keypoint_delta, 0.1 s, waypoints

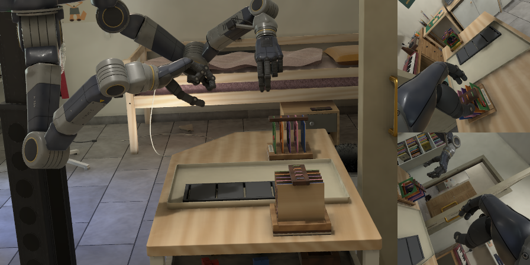R -5 334 1555, 76 64 8, 46 -63 63, 36, tips 15 21 124, 24 72 126, 6 72 126, -10 40 66, -21 39 60. L 169 390 1895, 1 100 1, 4 -1 100, 54, tips 15 -12 124, 24 -82 125, 6 -81 125, -10 -40 66, -21 -39 59. Base. Camera 1446, -1 27 96, 100 6 0

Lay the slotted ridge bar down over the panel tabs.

done
